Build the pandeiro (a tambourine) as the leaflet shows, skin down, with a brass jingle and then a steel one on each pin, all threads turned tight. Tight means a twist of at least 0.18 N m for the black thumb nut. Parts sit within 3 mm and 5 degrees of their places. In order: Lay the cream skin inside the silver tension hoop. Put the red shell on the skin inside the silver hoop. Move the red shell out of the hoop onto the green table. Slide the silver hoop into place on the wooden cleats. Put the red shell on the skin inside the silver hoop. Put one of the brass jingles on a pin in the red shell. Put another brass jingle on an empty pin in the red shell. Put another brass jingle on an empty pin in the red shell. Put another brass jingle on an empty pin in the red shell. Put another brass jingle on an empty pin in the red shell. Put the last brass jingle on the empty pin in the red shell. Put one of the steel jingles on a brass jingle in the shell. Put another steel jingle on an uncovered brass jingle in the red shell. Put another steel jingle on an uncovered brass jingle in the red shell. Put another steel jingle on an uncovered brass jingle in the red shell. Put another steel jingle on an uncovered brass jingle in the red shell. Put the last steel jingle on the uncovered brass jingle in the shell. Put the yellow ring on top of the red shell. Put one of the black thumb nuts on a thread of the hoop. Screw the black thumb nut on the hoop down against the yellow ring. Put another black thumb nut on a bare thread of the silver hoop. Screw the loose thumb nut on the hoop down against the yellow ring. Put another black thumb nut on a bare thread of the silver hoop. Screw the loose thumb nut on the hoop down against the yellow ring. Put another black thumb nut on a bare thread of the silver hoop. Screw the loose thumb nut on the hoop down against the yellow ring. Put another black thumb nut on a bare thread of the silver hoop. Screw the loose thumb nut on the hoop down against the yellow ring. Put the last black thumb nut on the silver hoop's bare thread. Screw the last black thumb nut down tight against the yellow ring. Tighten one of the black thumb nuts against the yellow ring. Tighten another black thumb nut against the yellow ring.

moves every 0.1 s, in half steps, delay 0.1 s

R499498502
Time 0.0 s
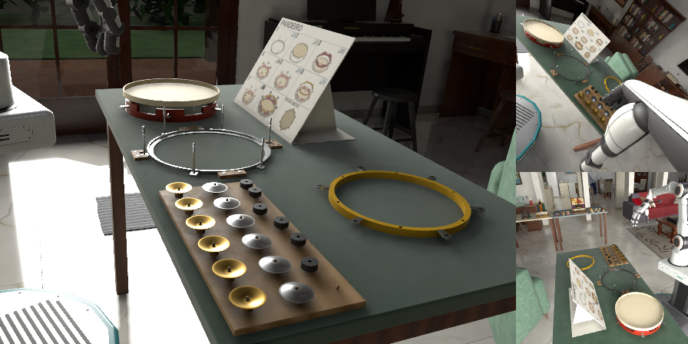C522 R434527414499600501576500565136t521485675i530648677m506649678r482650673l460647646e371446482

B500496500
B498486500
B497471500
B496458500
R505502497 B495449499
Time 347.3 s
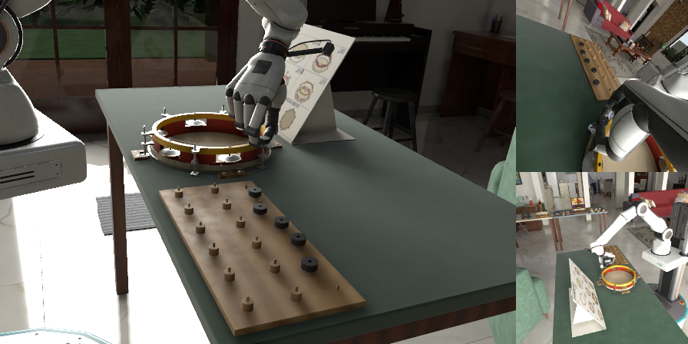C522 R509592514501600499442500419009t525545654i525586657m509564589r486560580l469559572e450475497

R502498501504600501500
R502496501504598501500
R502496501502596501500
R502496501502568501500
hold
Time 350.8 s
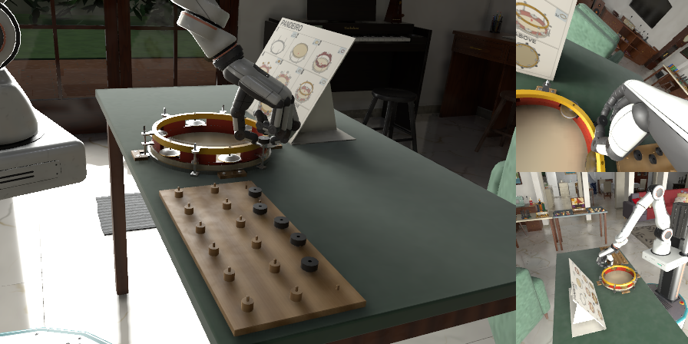C522 R510592513500600499600500492010t524544655i525588657m509562605r486557594l470555585e418448478

R501500498t501503498i501496498m500500498r500500498l500501498
Rt501508497i501494497m500500495r500500496l501500496
Rt501509497i501493497r500500496l501501496
R500498500500504500500t501509497i501492497m500500495r500500496l501501496
R500498500500538500500m500500496r500500496l501501496
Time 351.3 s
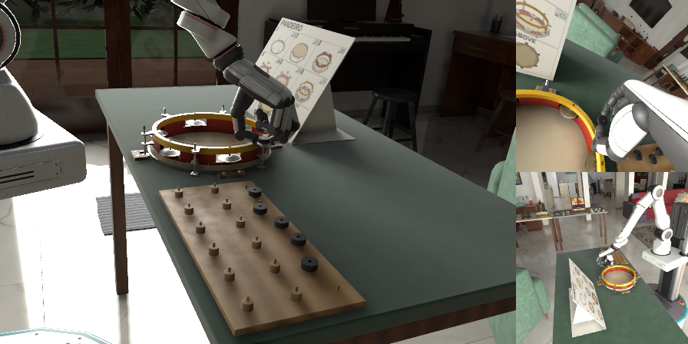C522 R510592513500600499600500491008t524545654i525587656m509562600r486557589l470556580e419448478

R500498500500578500500m500500496r500501496
R498498499500596500500t501509497m500500496r500501496l500501497
R496498501499600502500m500500496r500501496l500501497
R497500501499600502500m500500496r500501496l500501497
R497500501499602502500m500500496r500501496l500501497
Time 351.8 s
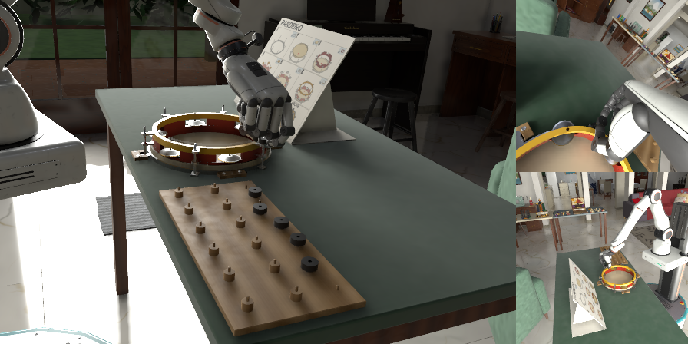C522 R510592513501600500558500419008t524544655i525586656m509562593r486558583l470558575e427455491

R497498501499602504500
R497500501499600504500m500501497r499502498l500501498
R499500502499600502500
R499500502501602503500
R499500502501600503500m500501500r500502499
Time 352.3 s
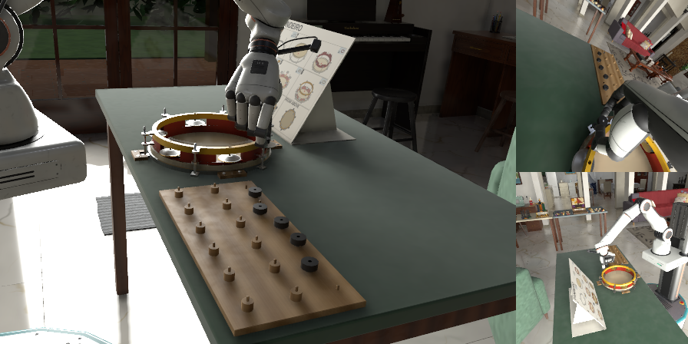C522 R509592513500600499466499406008t524545654i525586656m509563589r486560580l469559572e444470498

R499500502501600503500
R499500502502600501500
R502498501504600501500
R502498501504600501500
R502498501502596501500
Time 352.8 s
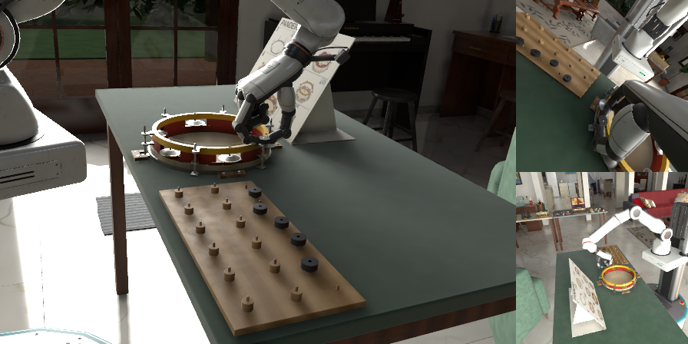C522 R510592514500600499404500473009t525545654i525586656m509564589r486561579l469559572e457479492

R500498500502564501500
hold
hold
R498498499503500499500
hold
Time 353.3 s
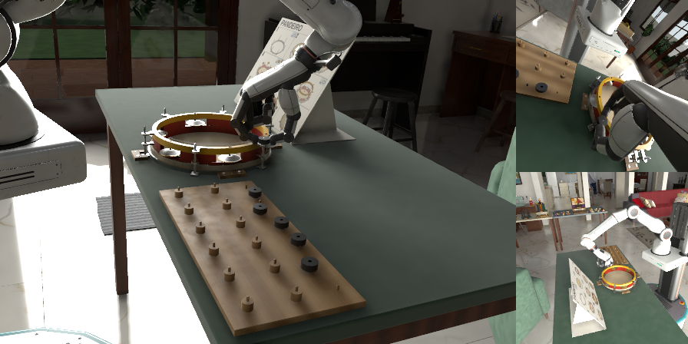C522 R510592514499600500400499501009t525545654i525586656m509564589r486561579l469559572e458479487

hold
R498498499500496500500t500507497i501494497
R498498499500492500500t500502499i500498499
R498498499500490500500t500499500i500501500
R498498499500486500500t500499500i500501500
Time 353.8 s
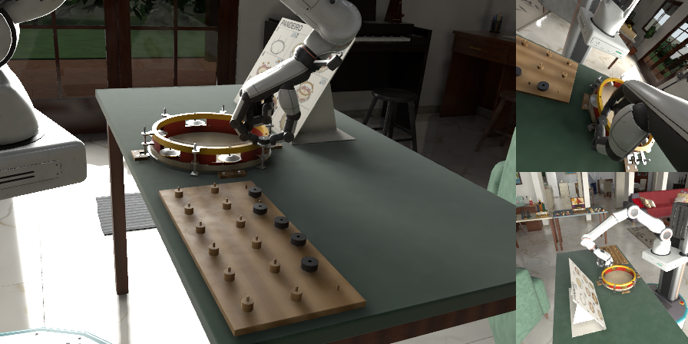C522 R510592514499600500400499496010t525544654i525587656m509564589r486561579l469559572e458479488

R498498499500474500500t500498500i500502500
R498500499500458500500t500498500i500502500
R496500499499430497500t500497500i500502500
R497498497499408497500t500499500i500502500m500499504r500499502l500499502
R496496499498396499500m500498509r500500505l501496504
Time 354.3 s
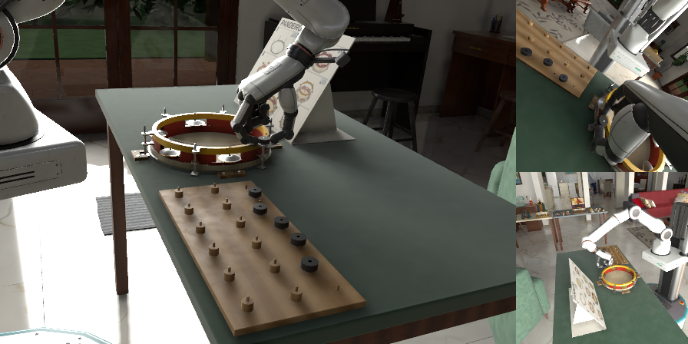C522 R510592514500600501416501446014t525541654i525590656m509564590r486561580l469559573e454478494

R497498497498394499500m500497511r500499506l500499506
R497498497496396499500t499500500m500499510r500495507l501499504
R499498497496394499500m500500507r500496506l500501505
R499496497498394499500i499501500r500498506l501498506
R499496496499394497500m500501502r500501505
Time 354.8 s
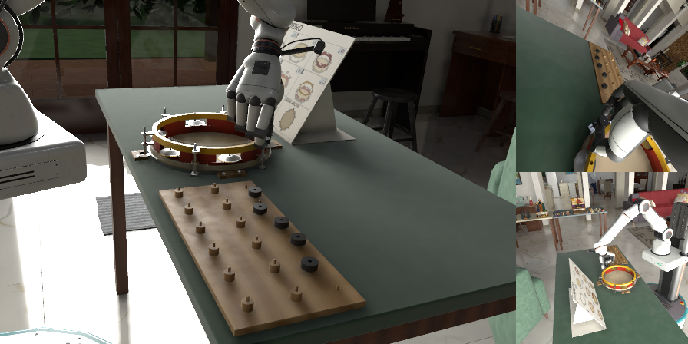C522 R510592513498600500501500400014t524541654i525591656m509561604r486557590l469557581e438465497

R499496496499396497500r500500503l501499504
R501498498499396497500r500500502
R501498498501394498500m500500501
R501496498501396498500
R501496496501400498500
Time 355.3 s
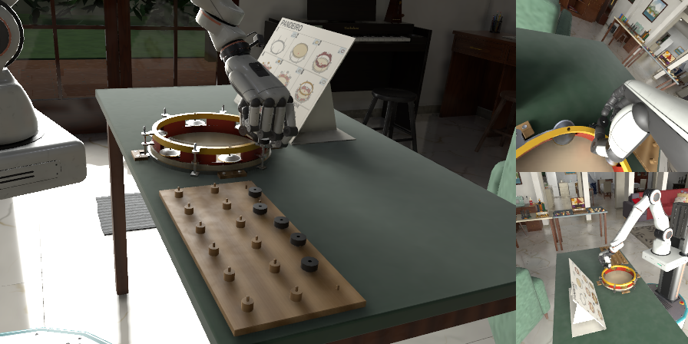C522 R511592513499600498586500448014t524541655i524592656m509562605r486557594l470556585e423452485

R499498497503406499500
R494498498503438499500
R494498498503478499500t500501500
hold
hold
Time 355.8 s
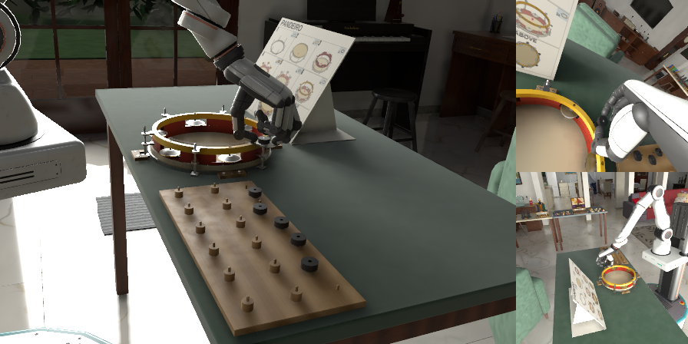C522 R510592513499600499600500493014t524542655i524592656m509562605r486557594l470556585e419448478

Rt500502500i500498500
Rt500504500i501495500
Rt500504500
Rt500499500i501495500
Ri500499500
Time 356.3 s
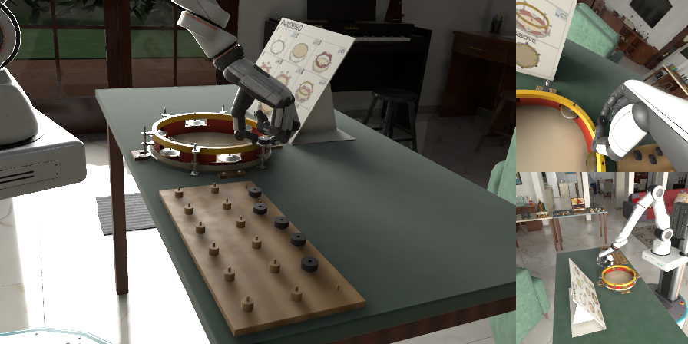C522 R510592513500600499600500492011t524542655i525588657m509562605r486557594l470556585e419448478

Rt500502498i500497498m500500499r500500499l500500499
Rt501506497i501495497m500499495r500500496l501500496
Rt500504498i500497498
R499498497500504500500t500504499i500496499m500500495r500500496l501501496
R499498497500538500500m500500495r500500496l501501496
R499498497500578500500r500500496
R498498499500598500500m500500496r500501496l500501497
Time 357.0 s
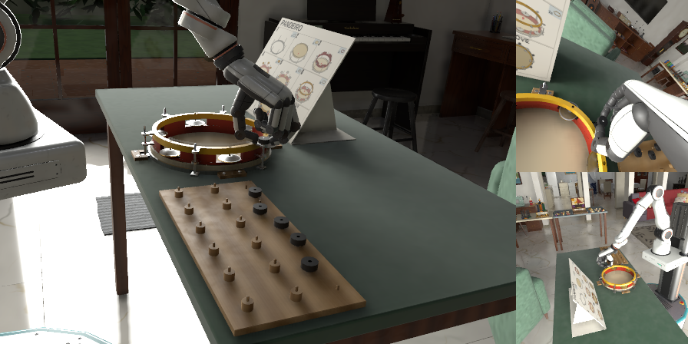C522 R510592513500600499596500472009t524543654i525586656m509561598r486557588l470557579e421450482

R496498501500602500500t501506498i501496498m500500496r500501496l500501497
R495500503499602502500t501507498i501495498m500500496r500501496l500501497
R495500503499600502500t501508497i501494497m500500496r499501496l500501497
R497498501499600502500t501508497i501493497m500501497l500501497
R497498501499600502500t501508497i501492496r499502498
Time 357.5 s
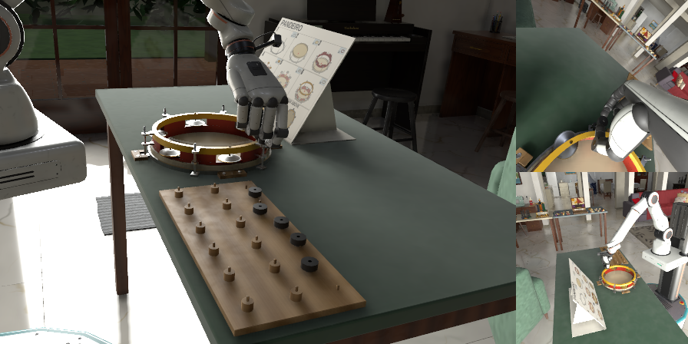C522 R510592513501600500532500405008t524544654i525586656m509561592r486558582l469558574e434461495

R497500503499602502500m500502498l500501498
R497500503501600503500t501509497i502491496r500502499l500501499
R499498502501598503500r500502499
R499498502501602503500
R501500503502600501500
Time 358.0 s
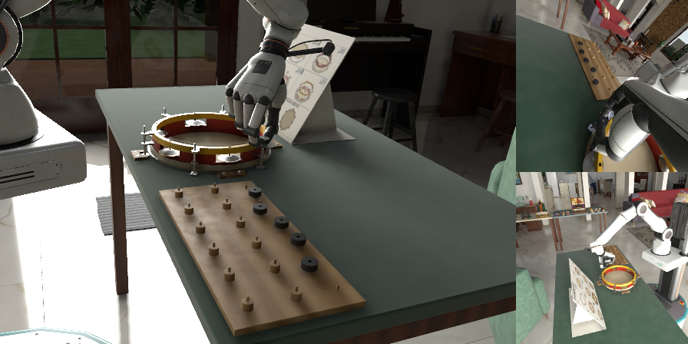C522 R509592514500600499440499420009t525545654i526586656m509564589r486561580l469560572e450476497

R502498501504598501500
R502498501504598501500
R502498501502592501500
R500498500503560499500
R500498500
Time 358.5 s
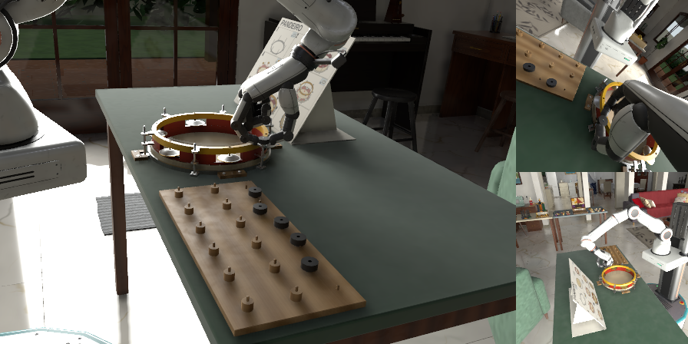C522 R510592514499600499400499498008t525545654i526586656m509564589r486561580l469560572e458479488

hold
R498498499502498501500
hold
Rt500507497i501493497
R498498499500496500500t500503499i500497499
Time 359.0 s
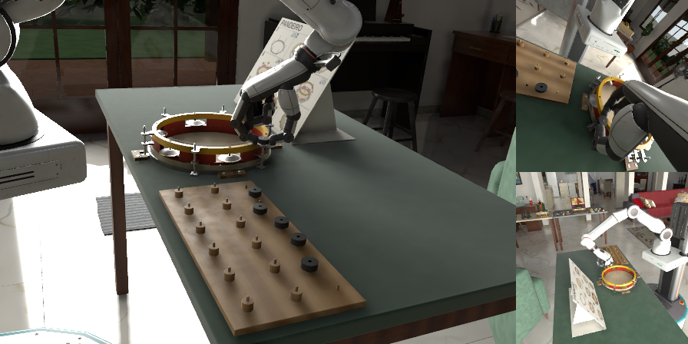C522 R510592514499600500400499502008t525545654i526586656m509564589r486561580l469560572e458479487

R498498499500492500500t500499500i500501500
R498498499500490500500t500499500i500501500
R498500499498486499500t500498500i500502500
R498500499498474499500t500498500i500502500
R498498499500460500500t500497500i500502500
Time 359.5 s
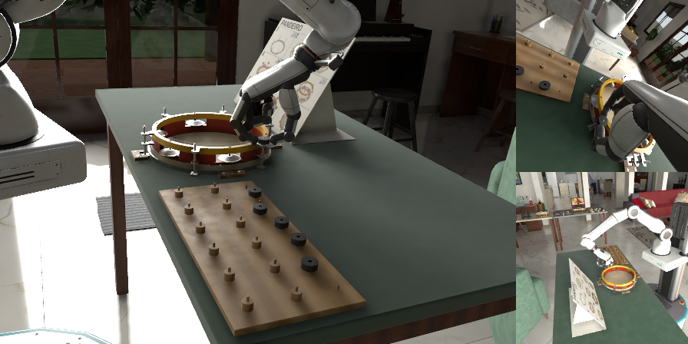C522 R510592514499600500400499492012t525543655i525589657m509564589r486561580l469560572e458479489

R496498499501434498500t500498500i500502500m500499502r500499502l500499502
R497498497501408498500i499502500m500499508r500498506
R497498497498396499500t499500500m500499508r500498505l501497507
R497498497496394499500m500500509r500498509l502496506
R497498497496394499500m499500508l501498507
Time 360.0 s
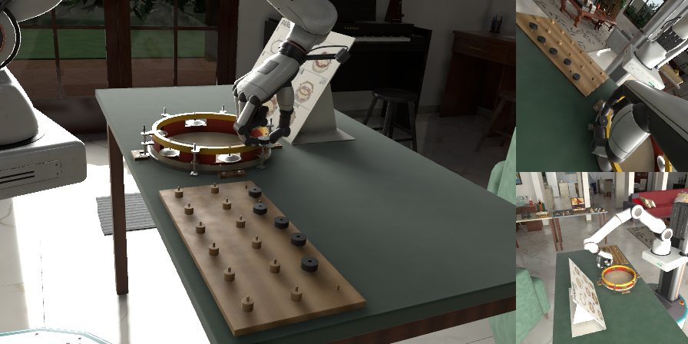C522 R510592514499600501434500425015t525541655i525592657m509562597r486559585l469557577e449474497

R497496497498394499500m499500507r500499507l501499506
R499496496498394499500m500500503r500500503l500501504
R499498496499396497500m500500502r500500503l501500503
R499498497499394497500
R501496498499396497500
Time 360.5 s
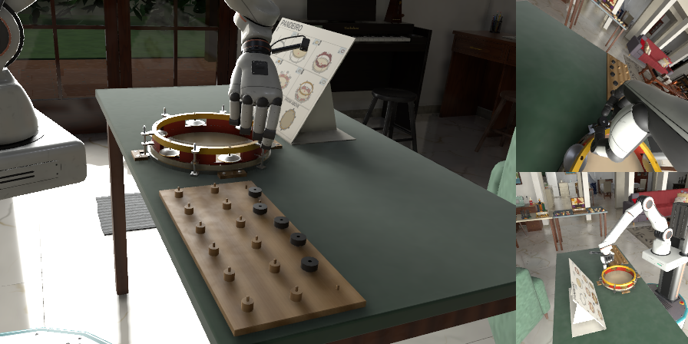C522 R510592513498600500529501404015t524541655i524592657m509562604r486557593l470556584e432459494

R501496496499396497500m500500501
R501498496501394498500
R499498497503396499500
R499498497503402499500t500501500
R494498498503436499500
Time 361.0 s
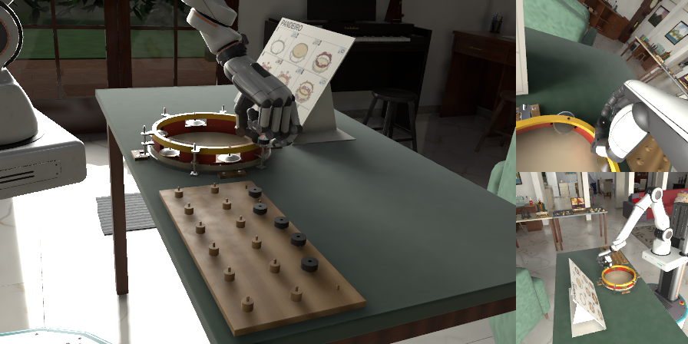C522 R511592513499600498596501472015t524541655i524592657m509562605r486557594l470555585e420449480

R494498498503476499500
hold
hold
Rt500501500i500498500
Rt500504500i500494500
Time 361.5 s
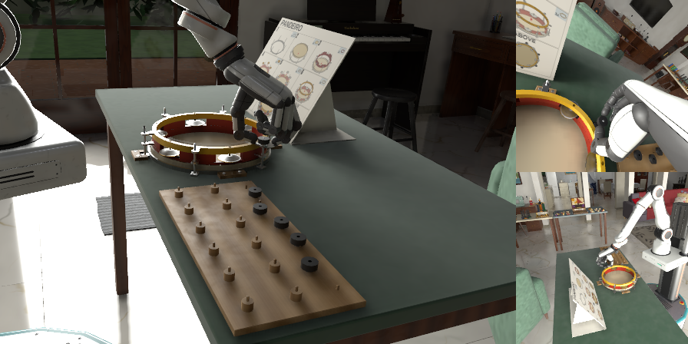C522 R510592513499600499600501492014t524542655i524592657m509562605r486557594l470555585e419448478

Ri501494500
Rt500499500i501494500
Rt500499499i500498499
Rt501503498i501496497m500500498r500500498l500500498
Rt501508497i501493496m500499495r500500496l501500496
Rt501509497i501492496r500500496
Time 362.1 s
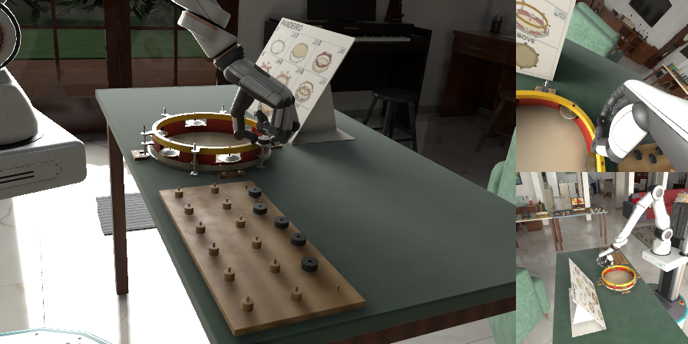C522 R510592513499600499600501491010t525543654i525587656m509562604r486557593l470556584e419448478

R498498499500502500500m500500495r500500496l501501496
R501496498500534500500t501509497i502491496m500500495r500500496l501501496
R501496498501574498500r500500496
R498498499500596500500m500500496r500501496l500501497
R496498501499600502500i501492497m500500496r499501496l500501497
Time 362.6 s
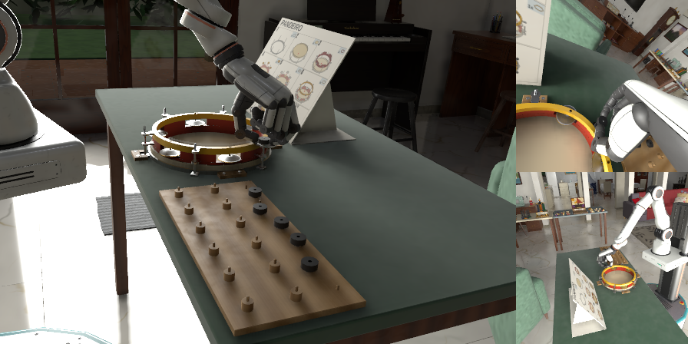C522 R510592513500600500590500456008t524544654i526586656m509561596r486557586l471557578e422451485

R495498503497600501500
R497498503497602501500m500501496r499501496l500501497
R497498503499602502500
R497498501499600502500
R497498501501600503500m500502498r500502498l500501498
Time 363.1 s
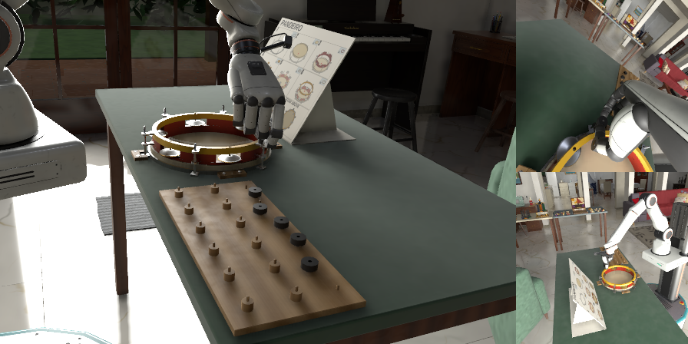C522 R510592513500600500515500401009t524544654i525586657m509562591r486559581l469558574e437464497

R499498502501600503500
R499498502501600503500
R499498502501600503500
R501498503502600501500
R502498501502600501500
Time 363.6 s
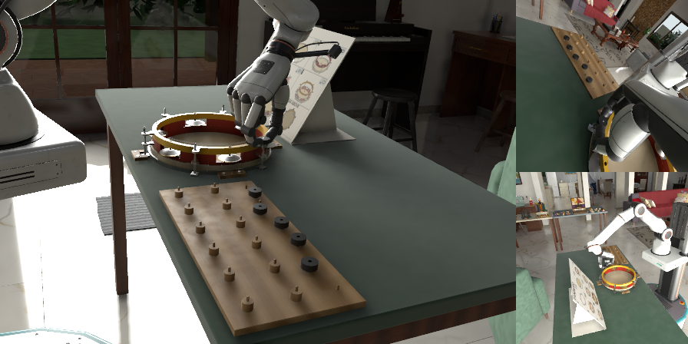C522 R509592514500600499428499431009t525544654i525586657m509564589r486560580l469559572e453477496

R502498501502600501500
R502498501502596501500
R503498499504564499500
R501496498504526499500
hold
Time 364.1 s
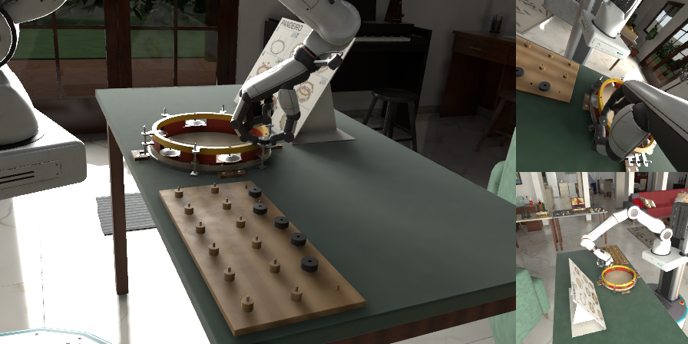C522 R510592514499600499400499501009t525544654i525586657m509564589r486560580l469559572e458479487

hold
R498498499501496498500t501505498i501495497
R498498499500492500500t500501500i500499500
R498498499500490500500t500499500i500501500
R498498499500486500500t500498500i500501500
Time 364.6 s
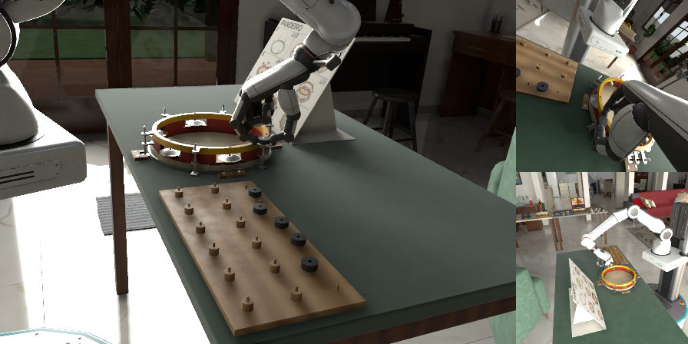C522 R510592514499600500400499498010t525544655i525587657m509564589r486560580l469559572e458479488

R498498499500474500500t500498500i500502500
R499500497500458500500t500497500i500502500
R496500499500436500500i500503500
R496498499498418499500t500499500i500503500m500499505r500498503l500499502
R496498499498410499500t500501500m500498510r500497509l501497508
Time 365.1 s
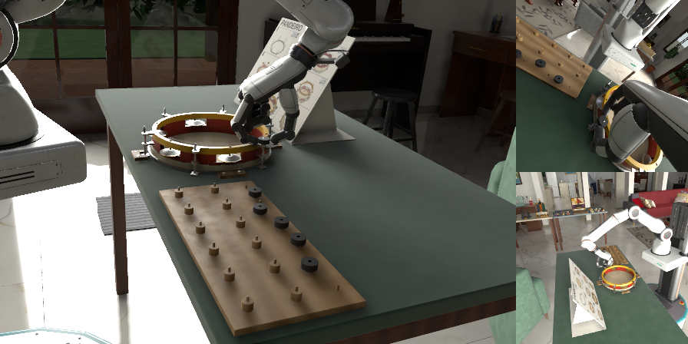C522 R510592514499600501410500457016t525540655i525591657m509564589r486560580l469559572e454478494

R497498497498410499500m500497511r500500507l501498505
R497498497498410499500i499500499m500499510r500499504l502497505
R497496497499416497500m500500506r500500503l501498504
R498496499497446497500m500501504r500501504l501498504
Rr500501504
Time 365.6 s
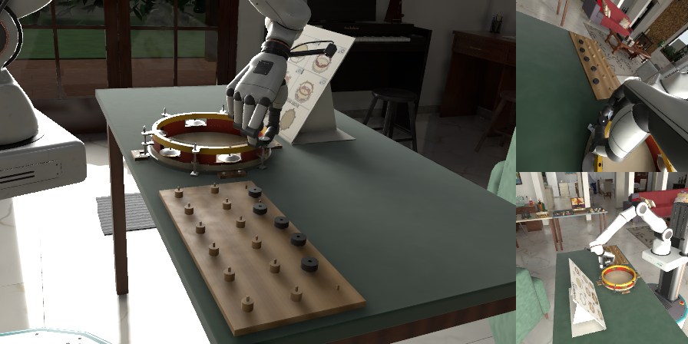C522 R509592513499600501469501405014t525541655i524592656m509561604r486558589l470555581e443469498

R500500500498498499500r500500503l500500502
Rl500501502
Rt499503500i500497500m500500501r500499502l500501502
Rt500505500i501495500
Rt500504500
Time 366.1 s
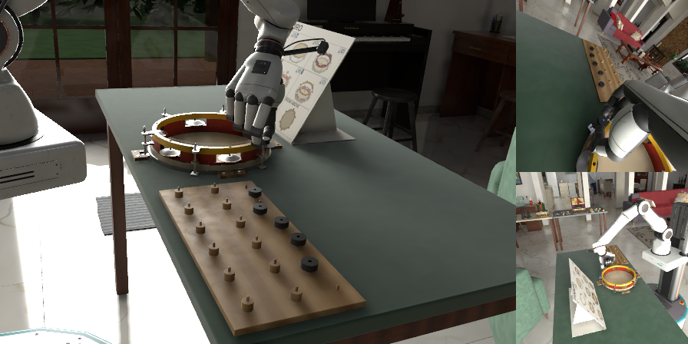C522 R509592514499600500472499404012t524543655i524591657m509562605r486558593l470555584e443469499

Rt500499500i501495500
R499498497i500499500
Rt500502498i500497498m500500498r500500499l501500499
Rt501506497i501494496m500499495r500500496l501501496
Rt501508497i501492496
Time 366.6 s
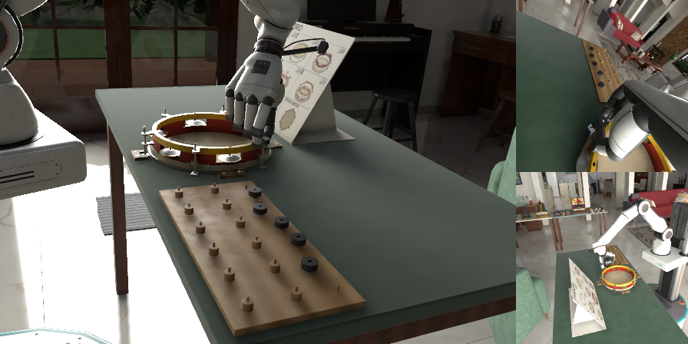C522 R509592513499600500472499404008t525544654i525587656m509562603r486557592l470556583e443469498

R500498500500506500500m500500495r500500496l501501496
R500498500500532500500t500508498i501492498m500500495r500500496l501501497
R498498499500556500500i501492497r500500496l501501497
R498498499500544500500m500500496r499501496l500501497
Rt502508497m500500496r499501496l500500497
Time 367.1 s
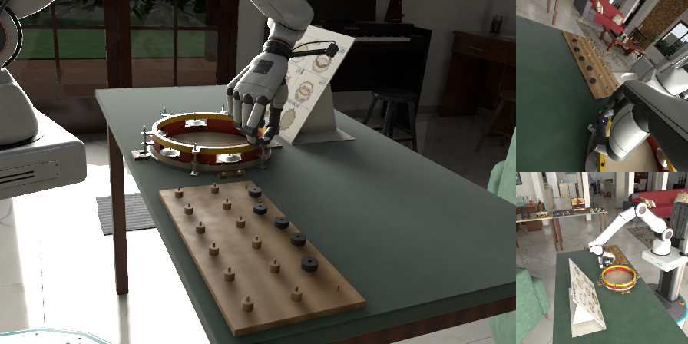C522 R509592514500600499445499416007t523546654i525586656m509561596r486558586l470557577e448474498

R499498497502502501500m500500496r500501496l500501497
Rm500501496r500501496l500501497
Rt501506498i501494498m500501498r500501498
Rt500502499i500498499m500500501r500500501l500499501
Rt500499500i500501500m500499503r500499502l500499502
R498498499t500499500i500501500m500499502
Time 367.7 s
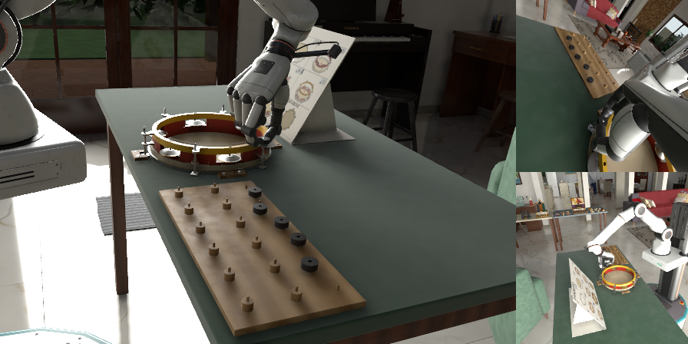C522 R509592514499600500445499417008t524545654i525586656m509562592r486558582l469558574e448474498

Rt501498500i500502500
Rt501498500i500502500
Rt500494501i499507499m500500502r500500502l501499502
Rt500495500i499507500m500500507r500499503l500500504
Rt500497500i499505500m500500509l500500504
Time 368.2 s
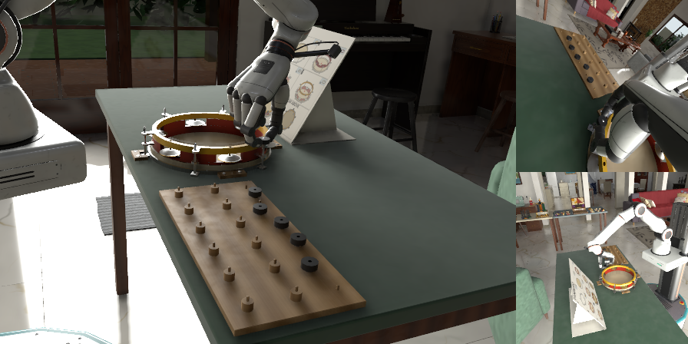C522 R509592514499600500445499417017t524539655i524593656m509561596r486557585l469557577e448474498

Rm500501508r500500503l500500504
Rm499501505r500500503
Rr500500503l500500502
Rm500500502r500500503l501500502
R499496497m500500501r500500503
R499494497r500500503l501499502
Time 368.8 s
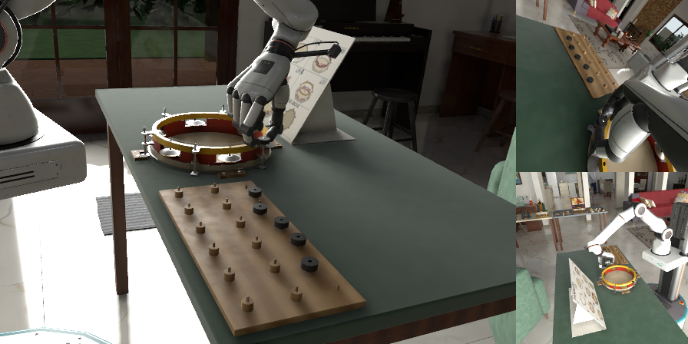C522 R509592514499600500445499417019t524538655i524595656m509561605r486557590l469557582e448474498

R499482496r500500503
R499468491500496500500l500499501
R496456472500480500500l500499501
R494456452500460500500
R494466439500442500500
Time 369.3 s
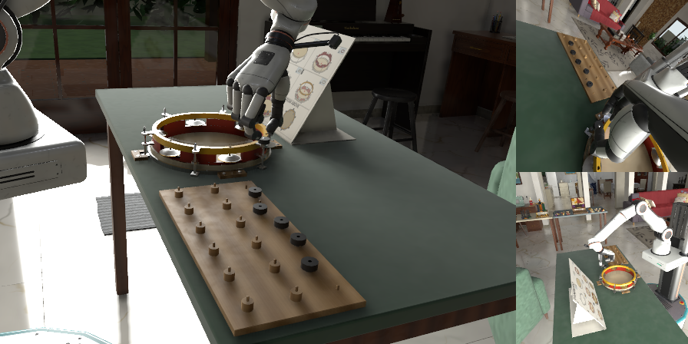C522 R509584509499600500454500411019t524538655i524595656m509561605r486557594l469555584e442466494

R495482434498430499500
R495492434498424499500
R495496436498424499500
R494498437498424499500
R494498437499424497500
